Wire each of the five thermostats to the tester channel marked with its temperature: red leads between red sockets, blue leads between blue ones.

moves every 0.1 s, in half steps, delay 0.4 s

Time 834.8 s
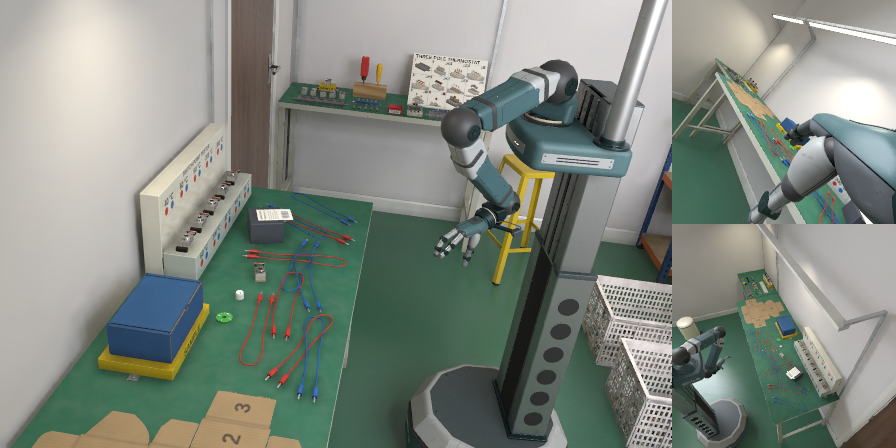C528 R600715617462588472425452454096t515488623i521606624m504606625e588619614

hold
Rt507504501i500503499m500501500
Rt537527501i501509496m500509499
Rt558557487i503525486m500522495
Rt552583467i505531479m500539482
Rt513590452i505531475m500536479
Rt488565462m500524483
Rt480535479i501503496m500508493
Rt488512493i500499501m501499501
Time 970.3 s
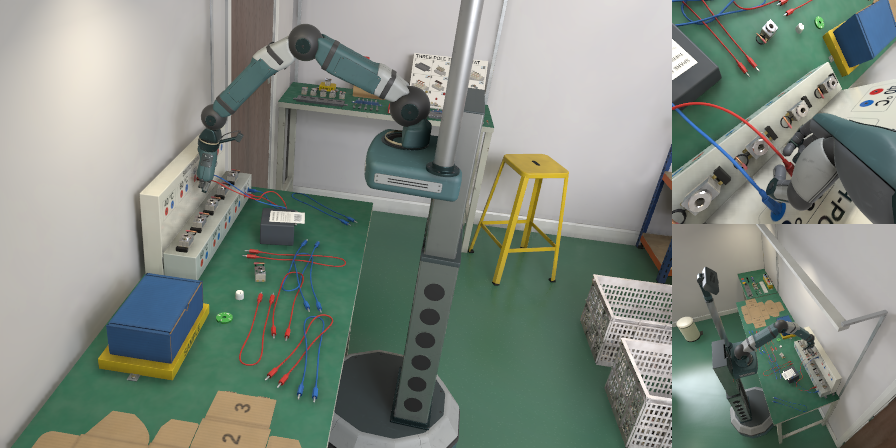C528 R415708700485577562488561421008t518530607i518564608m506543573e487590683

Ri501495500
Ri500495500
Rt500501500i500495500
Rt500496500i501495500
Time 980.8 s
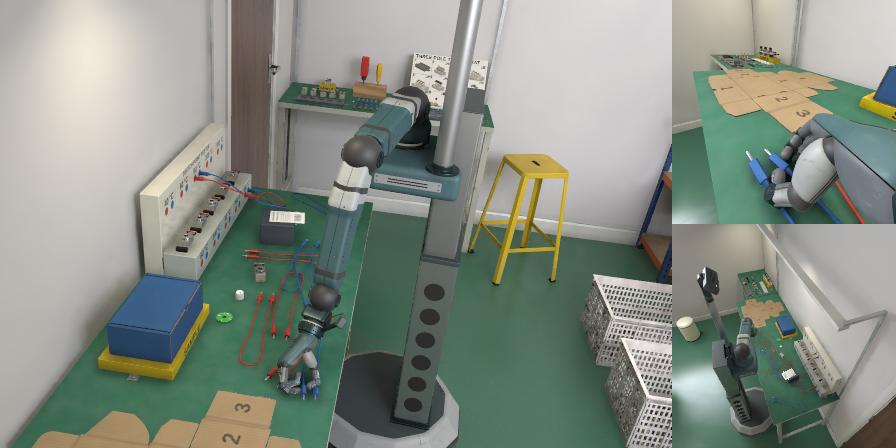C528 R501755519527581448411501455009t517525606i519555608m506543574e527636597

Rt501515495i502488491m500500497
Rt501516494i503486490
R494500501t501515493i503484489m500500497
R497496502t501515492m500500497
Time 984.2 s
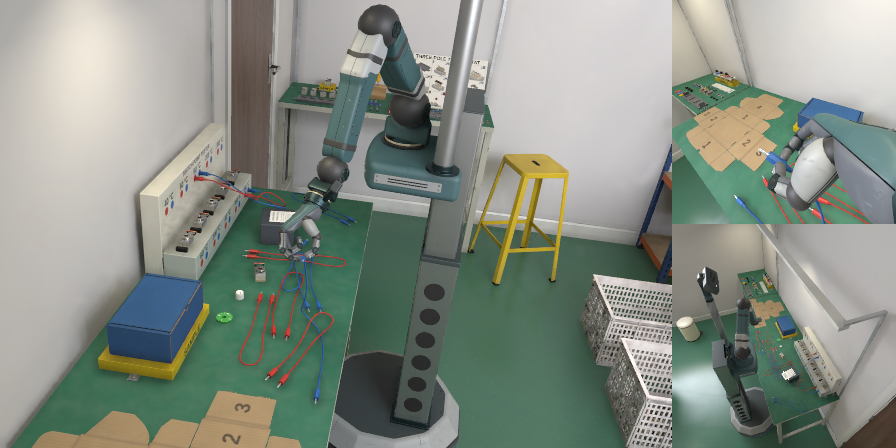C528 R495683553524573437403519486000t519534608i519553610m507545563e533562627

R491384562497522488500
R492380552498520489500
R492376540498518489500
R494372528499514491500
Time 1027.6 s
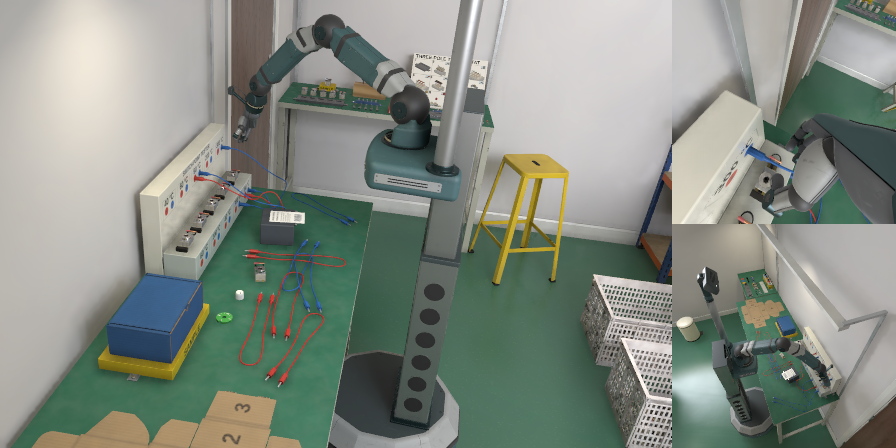C528 R430698768460582459513549586025t516519607i516575608m506544574e505586721

R529526360517448501500
R527524361518444503500
R528526358518442503500
R526524357520438502500
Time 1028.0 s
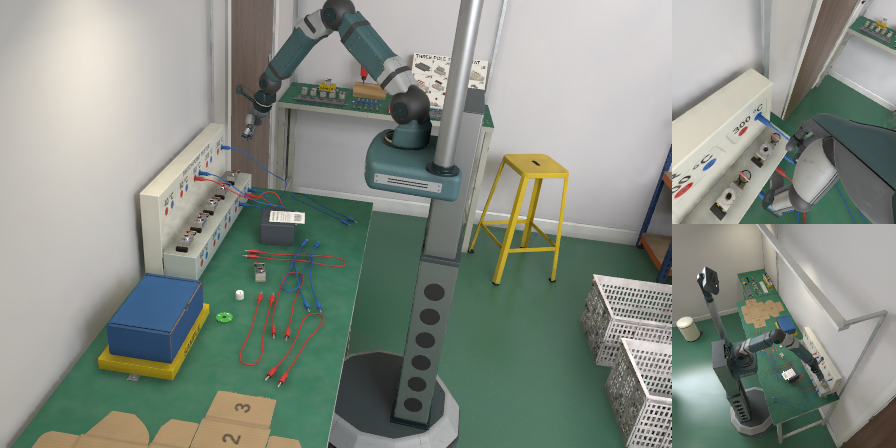C528 R438693749468585458494543590025t516519606i516575608m506544574e509572711

R525524355521436503500
R527524354523432507500
R527526354524430509500
R529526353524428509500
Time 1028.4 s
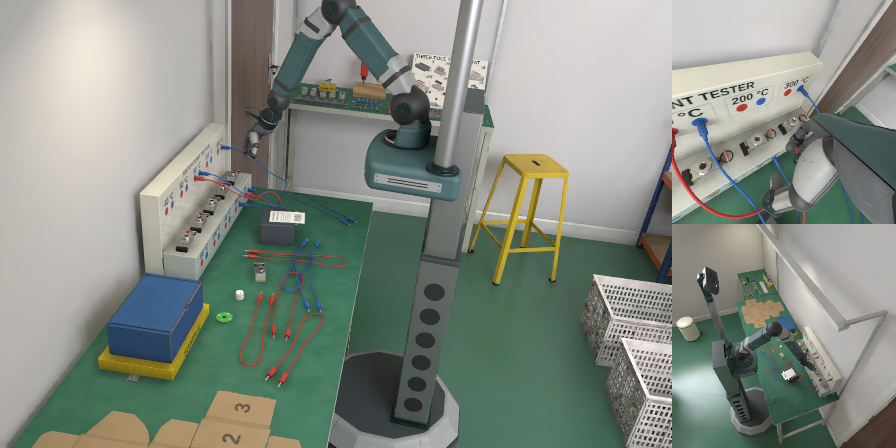C528 R445698722483590459458531585025t516519606i516575608m506544574e508567701

R529526353524428509500
R529526353523426511500
R528526356526426515500
R531526356524426516500
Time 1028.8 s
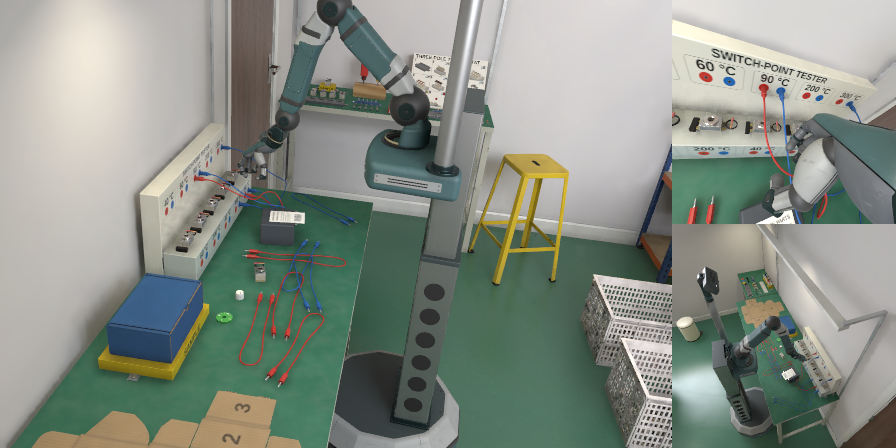C528 R451704694496595470422516560025t516519606i516575608m506544574e505566688

R532524358525426517500
R533526360523426519500
R535526359523428521500
R535526359522428524500
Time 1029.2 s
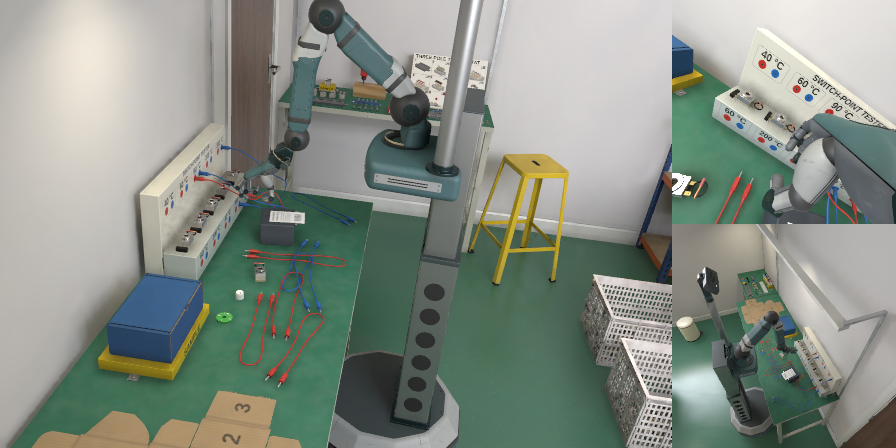C528 R457709667500599488401501514025t516519606i516575608m506544574e500570673

R535528356523428526500
R537530355521428527500
R540530355520430528500
R543530356518434529500
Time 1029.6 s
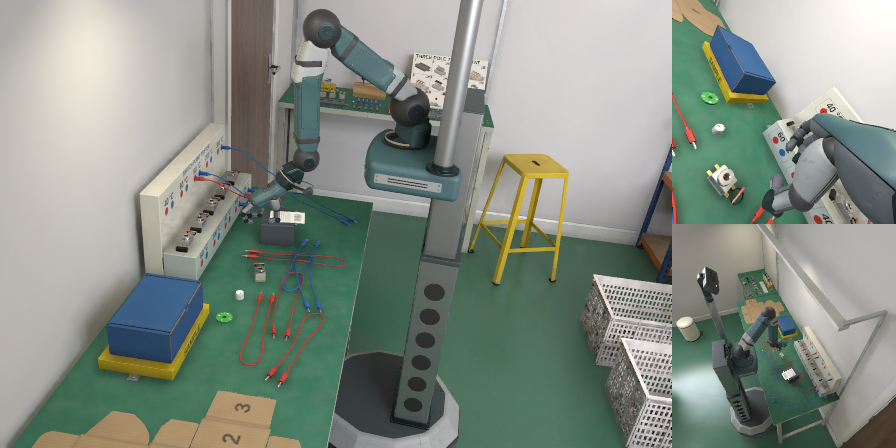C528 R464714640489599503408491463025t516519606i516575608m506544574e498576654

R541530357514436531500
R541530357513440532500
R541530357513444532500
R541530357510446531500
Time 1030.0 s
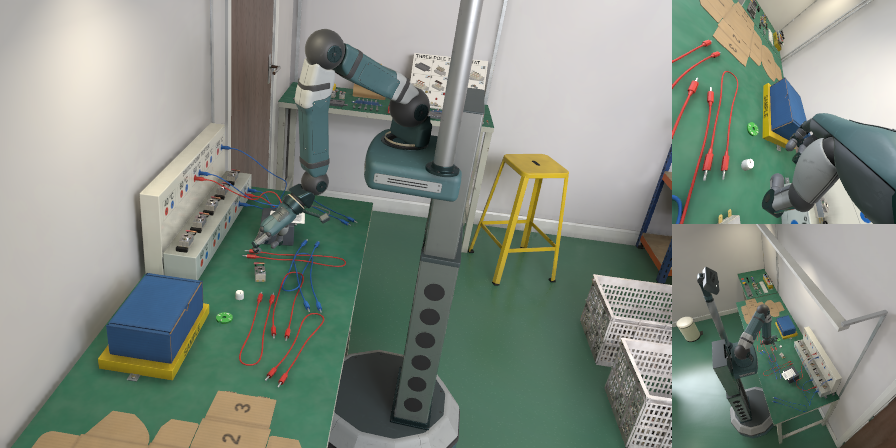C528 R470719613467594508440486421025t516519606i516575608m506544574e501584633

R540530360510450531500
R540530360507454531500
R539530358506458529500
R539530361503462528500
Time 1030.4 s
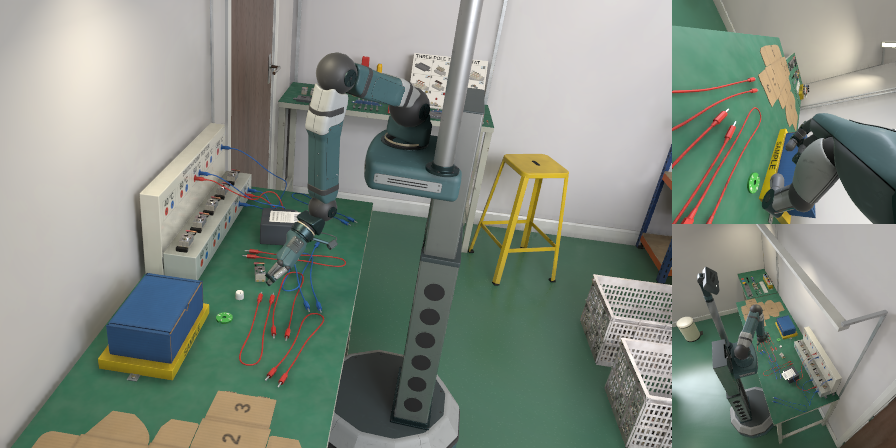C528 R476725585445583499482487403025t516519606i516575608m506544574e510594616

R536534372503466524500
R532538388501472521500
R524548421501482513500
R514558461
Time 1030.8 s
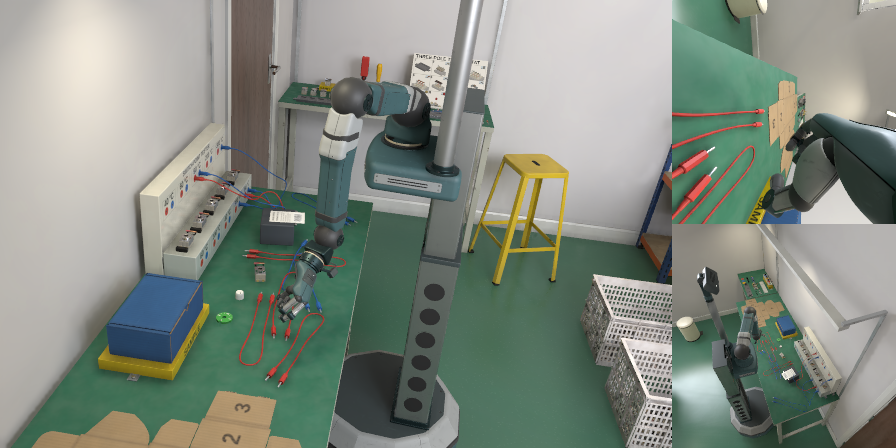C528 R483730557430570484516494402025t516519606i516575608m506544574e519605604

R504546488498498501500
R502522496
hold
R502500499
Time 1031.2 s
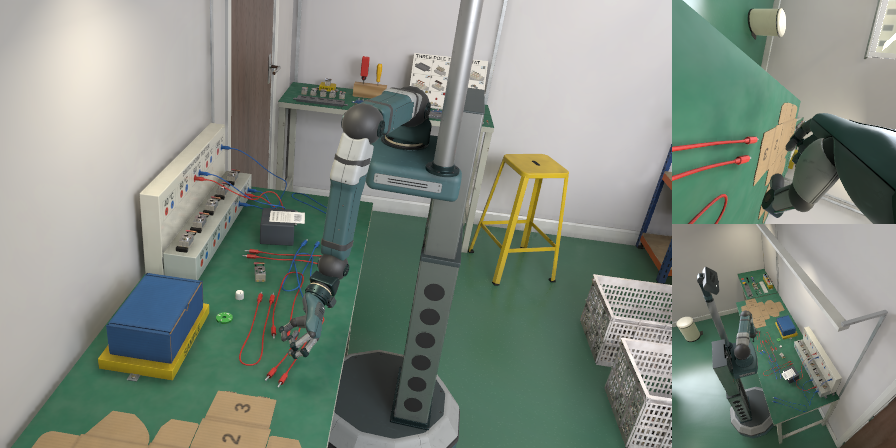C528 R489737534425559471536500407025t516519606i516575608m506544574e526618597

hold
R497510492
R493524481
R491536475
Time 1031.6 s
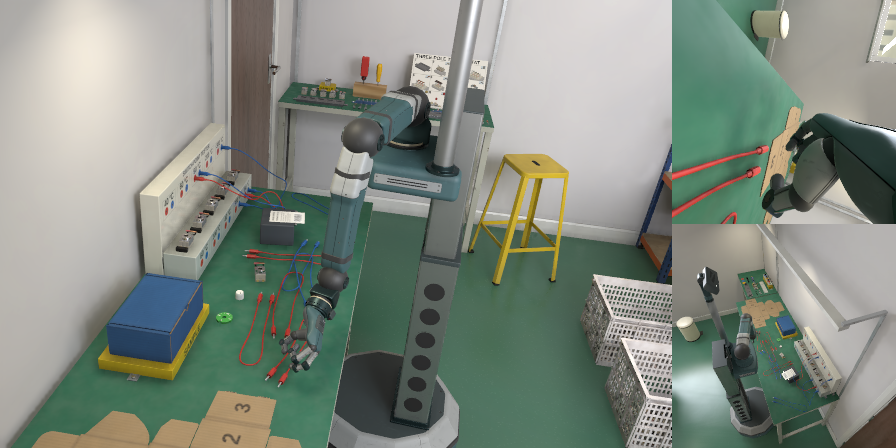C528 R489743533425559470536500407025t516519606i516575608m506544574e527625597

R492540476
R496536482
R498530489
R501520497
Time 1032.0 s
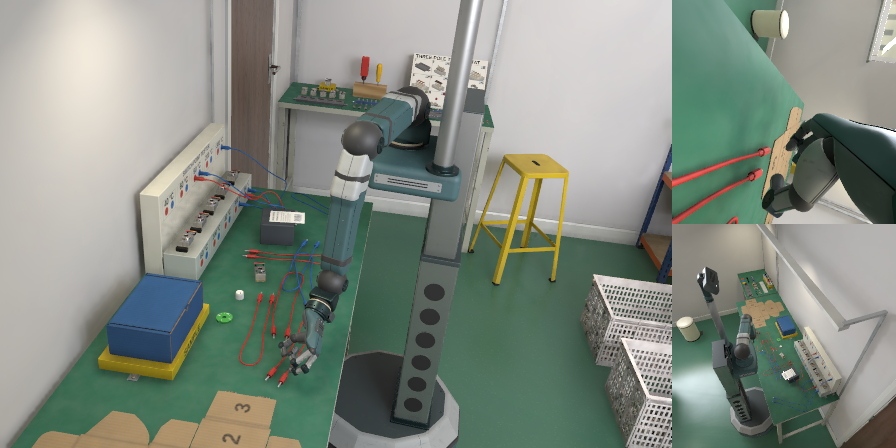C528 R488746531425559470537499407025t516519606i516575608m506544574e527628597

R502508499
hold
hold
R500500500500500500500
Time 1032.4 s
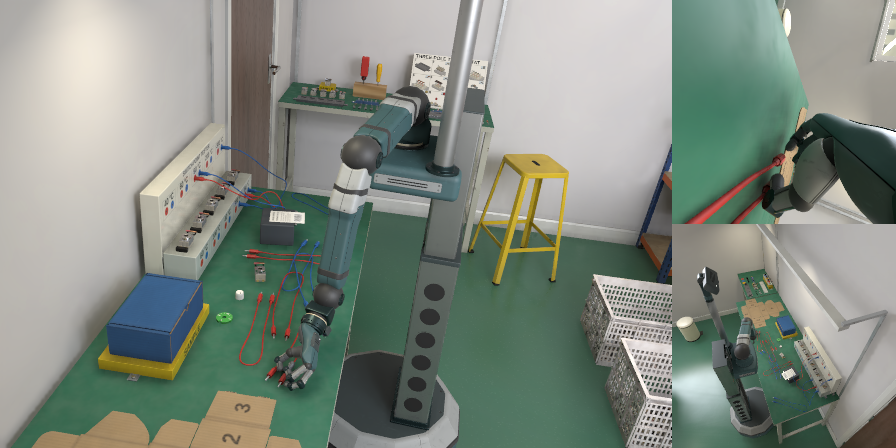C528 R487753527425559470537499407025t516519606i516575608m506544574e527637597

Rt501500500
Rt502504500i501495500
hold
Rt501504500i500495500
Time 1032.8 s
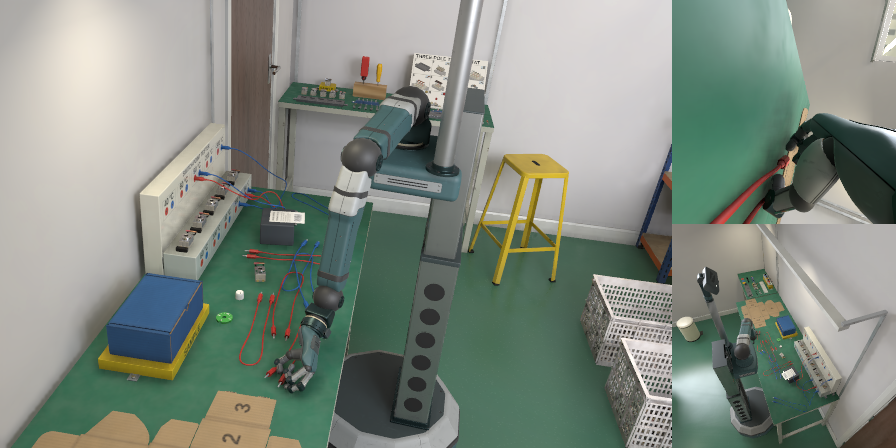C528 R487754527425559470537500407025t515519606i516575608m506544574e527638597

R502502499i500495500
Ri501495500
Rt501503500i501495500
Rt501504500i501495500
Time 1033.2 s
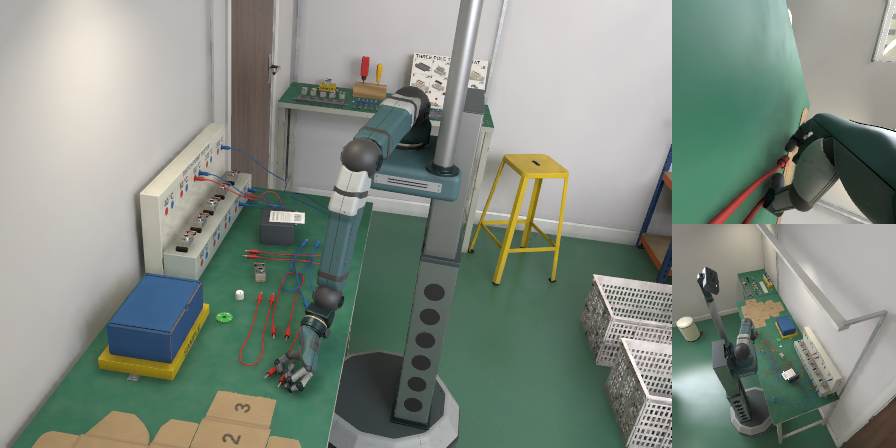C528 R487754527425559470537500407022t516521606i517571608m506544574e527638597

Rt501504500i500495500
Rt501504500i500495500
Rt501504500i500494500
Rt501504500i501494500
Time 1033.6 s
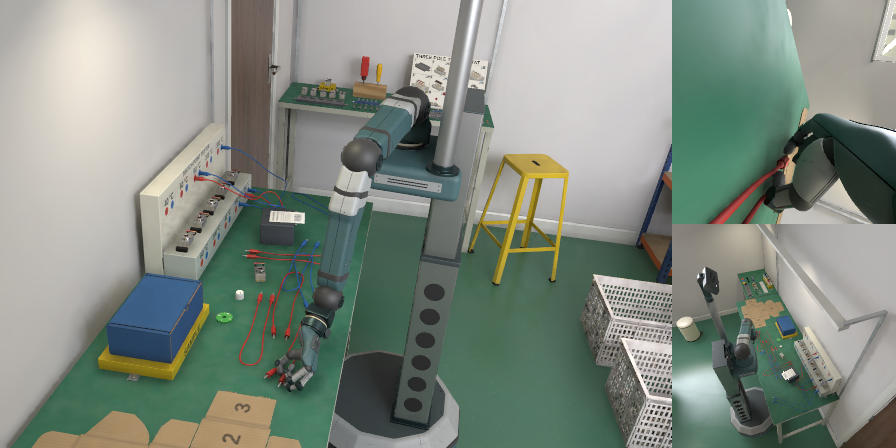C528 R487754527425559470537499407017t516523606i517567608m506544574e527638597

Rt501499500i501494500
Ri501494499
Ri501494499
Ri501494499
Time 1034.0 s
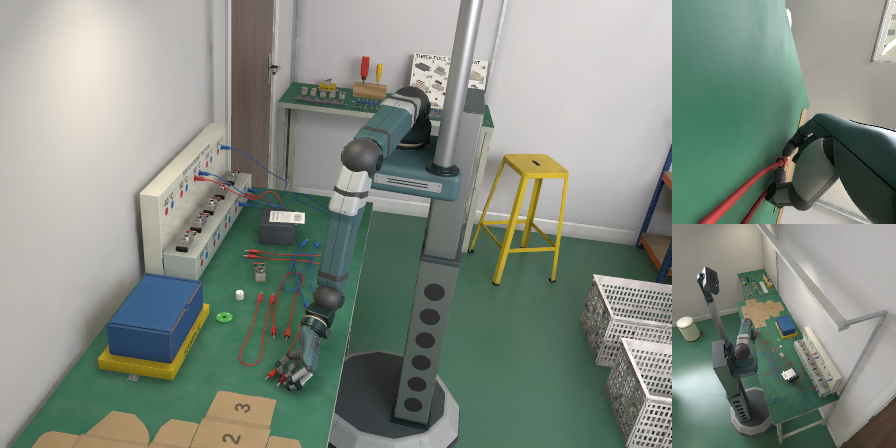C528 R487754527425559470537499407011t517527607i518563609m506544574e527638597

Rt500499500i501494499
Rt500501500i500498499
Rt501504499i501497498m500500499
Rt501507498i501495497m500500497
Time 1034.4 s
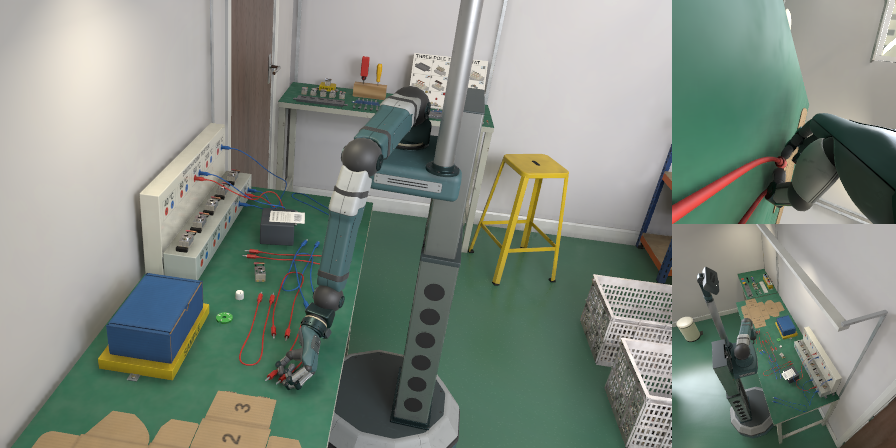C528 R487754526425559470537499407009t517527607i518558609m506544574e527637597

Rt501507498i501494497
R502504499502502496500i501494497m500500497
R507502484507506481500t500504498i501493497m500500497
R512502469512512467500t500504498m500500497
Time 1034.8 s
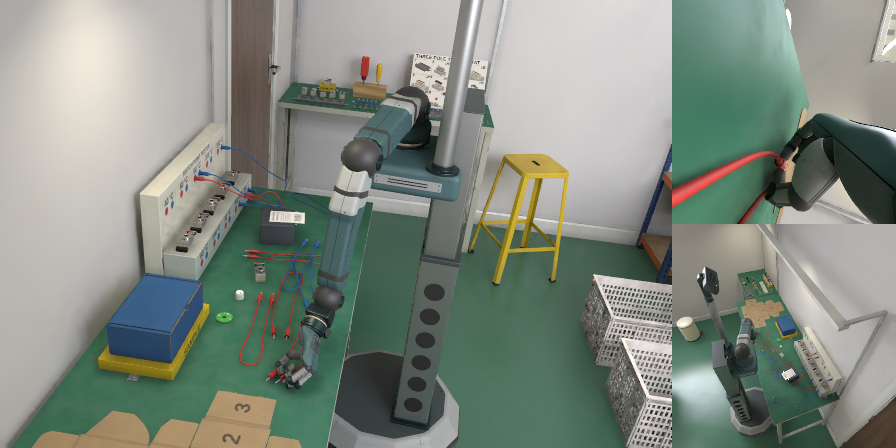C528 R487754527425559470537499407008t517527607i519555608m506544574e527637597

R511502465514522454500m500500497
R508502474514528451500m500500497
R503504486511528458500t501504498i502491496m500500497
R500504496508524467500m500500497
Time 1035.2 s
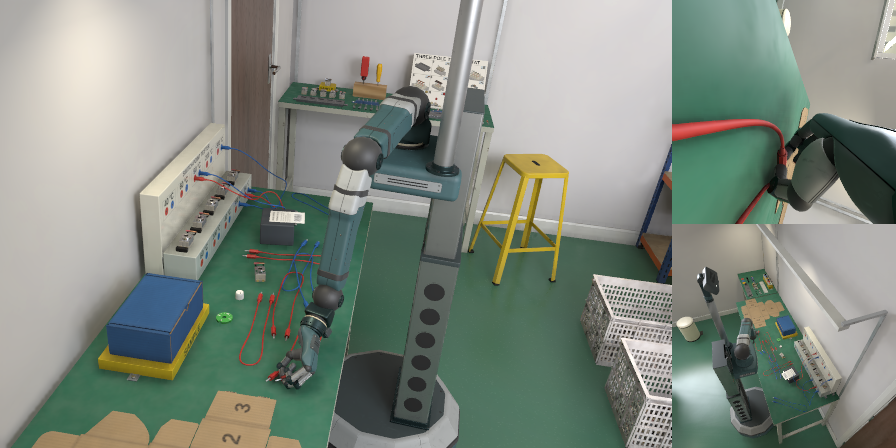C528 R488754526427563472535499406002t518532606i519555608m506544570e528636597

R500502500m500500497
R501498502501506494500t501504497
R501488502
R498476501m500501499
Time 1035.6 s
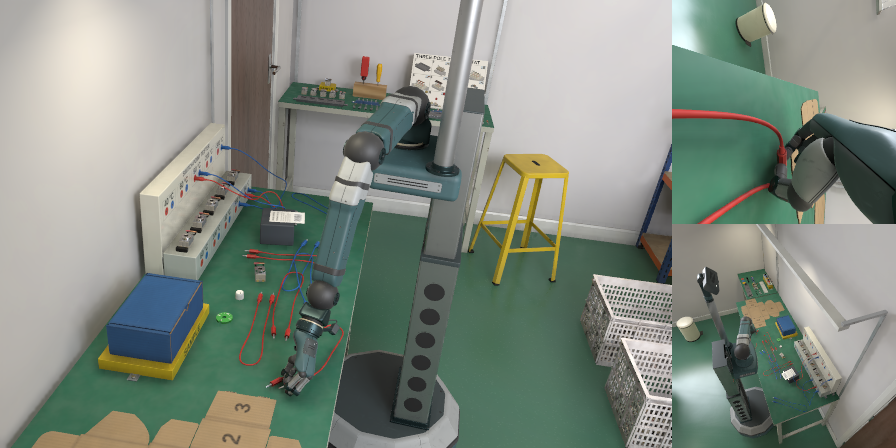C528 R490754521447584489519499402001t517533606i519555609m506544566e528633596

R498466501500500500500t500502498i500493496
R498466501t499501499m500501501
R500480500i500494497m500500502
R500492500m500499503
